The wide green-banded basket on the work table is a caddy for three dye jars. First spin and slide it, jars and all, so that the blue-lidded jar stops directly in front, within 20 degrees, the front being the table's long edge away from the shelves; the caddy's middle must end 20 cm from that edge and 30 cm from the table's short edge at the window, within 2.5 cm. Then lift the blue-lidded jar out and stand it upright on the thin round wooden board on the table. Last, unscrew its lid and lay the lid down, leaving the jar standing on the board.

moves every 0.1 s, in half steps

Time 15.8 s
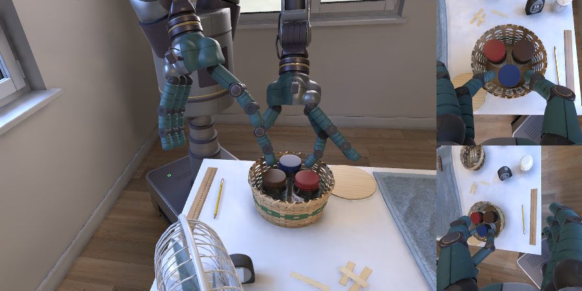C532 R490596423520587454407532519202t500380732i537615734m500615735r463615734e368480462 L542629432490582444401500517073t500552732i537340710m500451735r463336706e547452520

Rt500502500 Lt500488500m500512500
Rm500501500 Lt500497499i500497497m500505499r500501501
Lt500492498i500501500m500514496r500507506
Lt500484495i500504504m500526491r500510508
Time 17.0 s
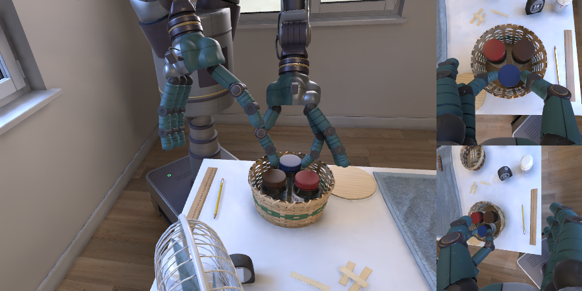C532 R490596423520587454407532519202t500382732i537616735m500616734r463616735e368480462 L542629432490582444401500517053t500543731i537364727m500461734r463365727e546452519

Li500505503r500509505
R499496504 L499494504i500504502r500508504
hold
hold
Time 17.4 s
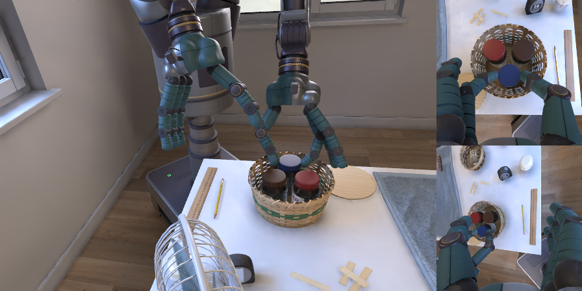C532 R490596423520587454407532519202t500382732i537616735m500616734r463616735e368480462 L542629432490582444401500517053t500543731i537369730m500461734r463375732e546452519

Li500502500
hold
R501496502500502500500t500503500i500497500m500497500r500497500 L501488502i500503501
R501496502501506498500t500504502i500498501m500497501r500498501 L501474502i500504502
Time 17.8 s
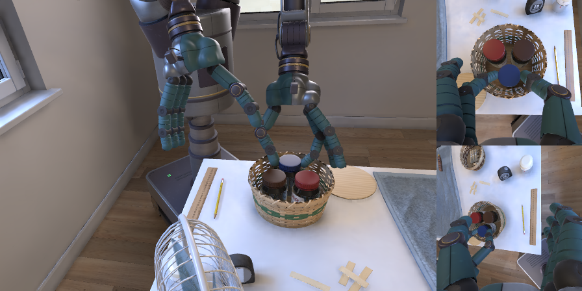C532 R490596423520587454407532520202t500383732i537615735m500615734r463615735e368480462 L542629432490582444401500517053t500543731i537372731m500461734r463376732e546452520

R501496504502512494500t500501500i500500499m500499500r500500499 L499456502
R499496504505518491500t500503500i500496500m500496500r500496500 L499432504
R497496503506524487500t500504502i500498501m500497501r500498501 L499414504
R499496502506528485500t500499500i500500499m500500499r500499500 L499404502e521440550
